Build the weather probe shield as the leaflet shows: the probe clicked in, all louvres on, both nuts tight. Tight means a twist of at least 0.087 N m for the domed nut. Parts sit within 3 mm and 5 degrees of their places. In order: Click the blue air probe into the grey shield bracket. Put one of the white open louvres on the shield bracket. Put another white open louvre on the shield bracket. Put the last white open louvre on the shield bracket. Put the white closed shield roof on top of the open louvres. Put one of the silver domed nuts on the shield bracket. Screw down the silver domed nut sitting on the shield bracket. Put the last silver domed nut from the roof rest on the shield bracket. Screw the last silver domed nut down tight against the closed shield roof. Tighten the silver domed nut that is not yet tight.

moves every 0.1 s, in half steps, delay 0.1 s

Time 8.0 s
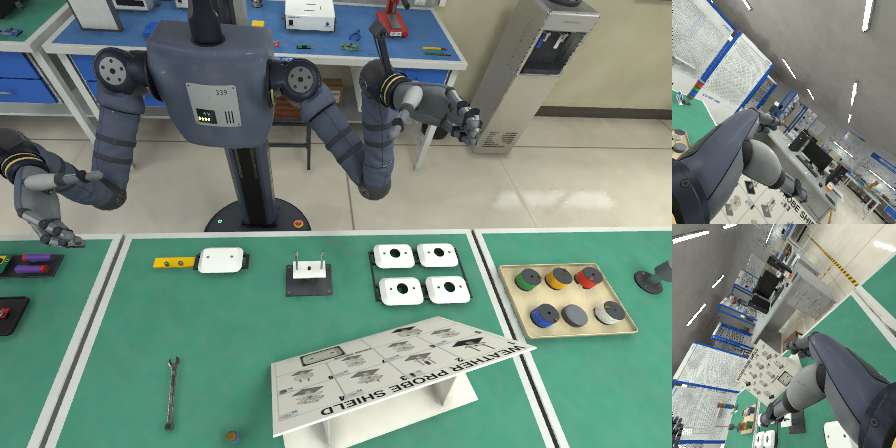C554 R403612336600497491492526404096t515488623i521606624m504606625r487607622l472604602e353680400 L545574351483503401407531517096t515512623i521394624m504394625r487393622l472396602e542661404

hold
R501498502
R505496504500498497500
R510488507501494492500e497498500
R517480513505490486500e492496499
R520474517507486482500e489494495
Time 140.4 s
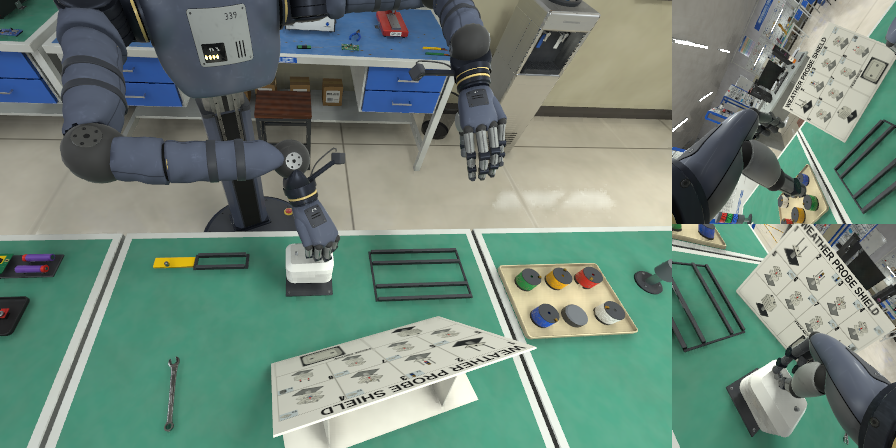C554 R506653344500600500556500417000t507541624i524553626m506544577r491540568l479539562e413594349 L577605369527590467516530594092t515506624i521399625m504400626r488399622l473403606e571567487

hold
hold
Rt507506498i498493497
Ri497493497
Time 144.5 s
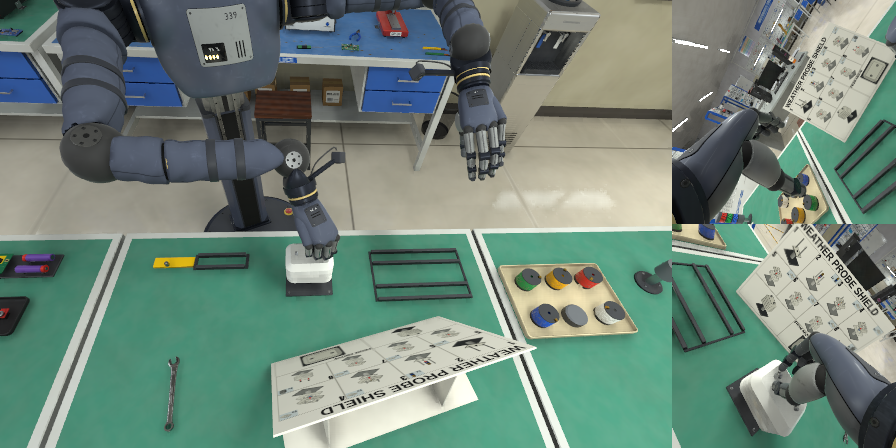C554 R506652344500600500556500417009t515530625i516563626m506544575r490540566l479539560e413594349 L577605369527590467516530594092t515506624i521399625m504400626r488399622l473403606e571567487

R454472504e457480485
R426486507497500500500e433488482
R406494507494500499500
R400502509492500499500
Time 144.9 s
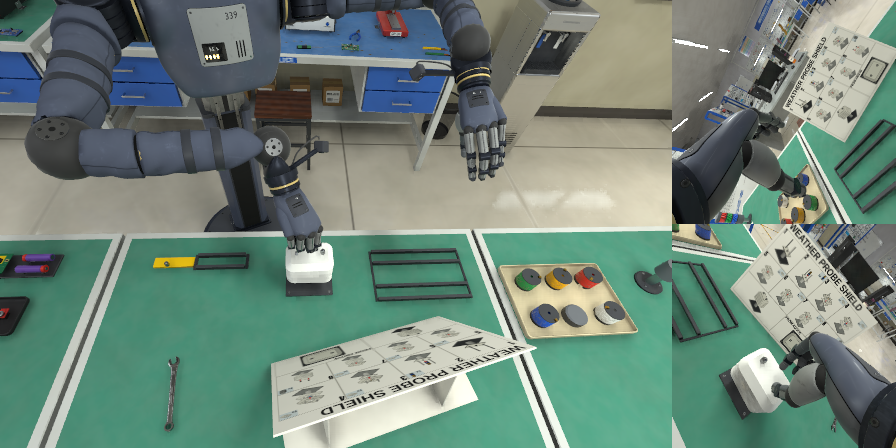C554 R495647345501600498555498417011t515528625i516565626m506544575r490540566l479539560e404590346 L577605369527590467516530594092t515506624i521399625m504400626r488399622l473403606e571567487

R397508511489500498500
R398512513489500498500
R398520513489500498500e407504508
R399526512489500498500e409504514
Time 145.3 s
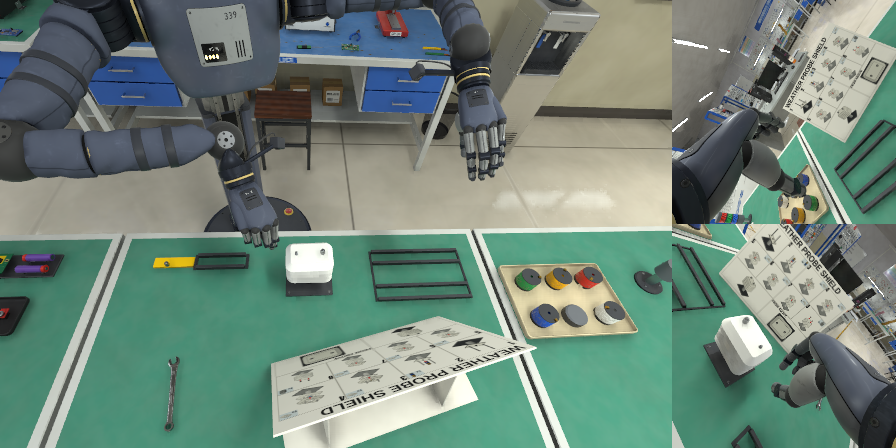C554 R473649347503599490555490417011t515528625i516565626m506544575r490540566l479539560e384591345 L577605369527590467516530594092t515506624i521399625m504400626r488399622l473403606e571567487

R402532512490500497500e409510522
R403538514490500497500e410514529
R405542515489500498500
R406544514489500498500
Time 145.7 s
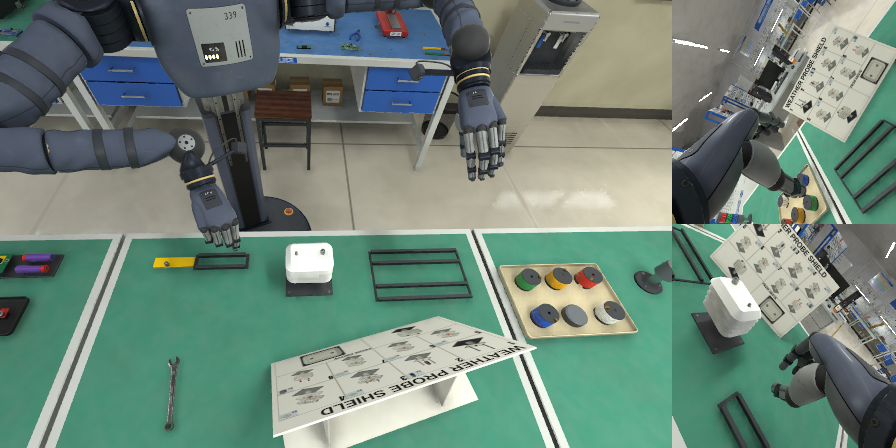C554 R455655348505598483555483418011t515528625i516565626m506544575r490540566l479539560e364593349 L577605369527590467516530594092t515506624i521399625m504400626r488399622l473403606e571567487

R406546514489502498500
R406546514489500498500
R406546514489500498500e423496551
R409544514489500498500e431492551
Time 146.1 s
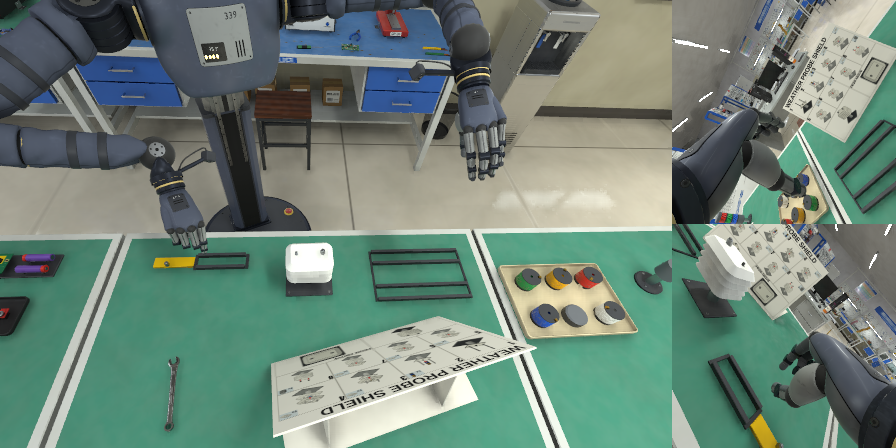C554 R432665351506596474554475420011t515528625i516565626m506544575r490540566l479539560e345596359 L577605369527590467516530594092t515506624i521399625m504400626r488399622l473403606e571567487

R411542513489500498500e436490552
R415540513490500497500e445486547
R425536510
R440530506
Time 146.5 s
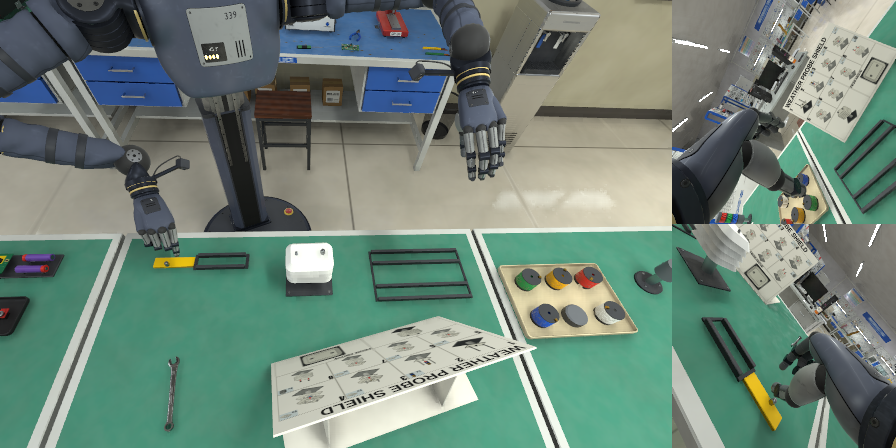C554 R413674354508594467554468422011t515528625i516565626m506544575r490540566l479539560e332593370 L577605369527590467516530594092t515506624i521399625m504400626r488399622l473403606e571567487

R455522506
R471514504
R487506502
hold
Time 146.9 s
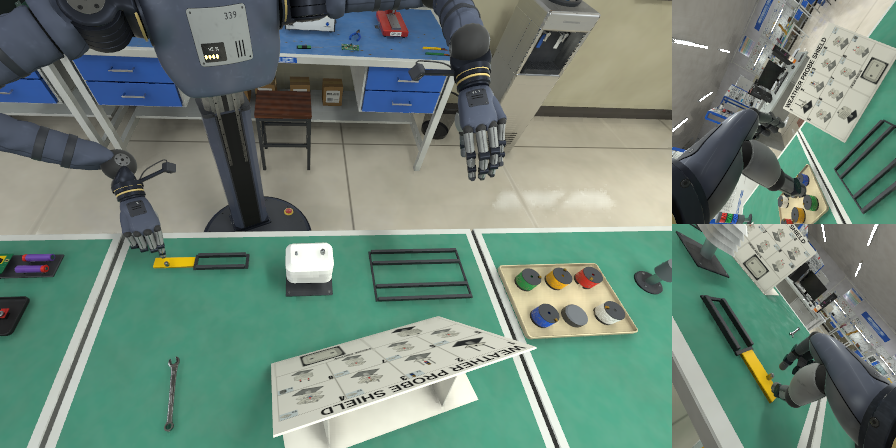C554 R405678355508594467554468422011t515528625i516565626m506544575r490540566l479539560e326591375 L577605369527590467516530594092t515506624i521399625m504400626r488399622l473403606e571567487

hold
hold
R502502493507500502500
R505506486516500505500
R507508482525500507500
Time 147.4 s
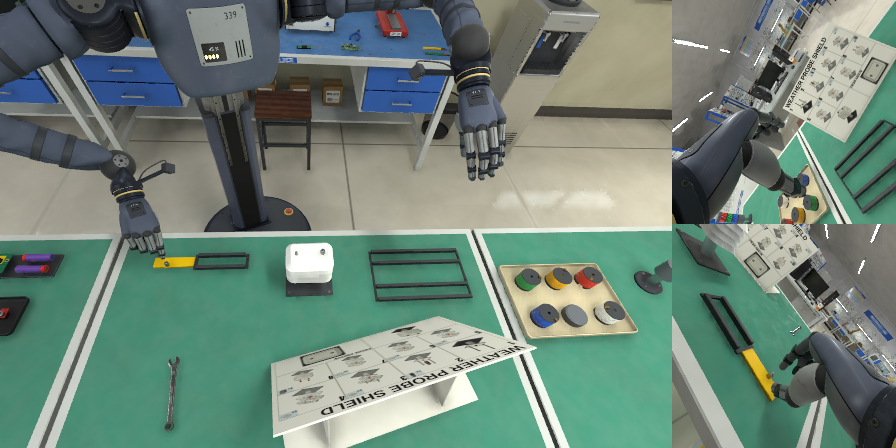C554 R405679354507595470554471421011t515528625i516565626m506544575r490540566l479539560e326590375 L577605369527590467516530594092t515506624i521399625m504400626r488399622l473403606e571567487

R509508481528500507500
R509508481529500506500
R508510484528500504500
R506514488524500505500
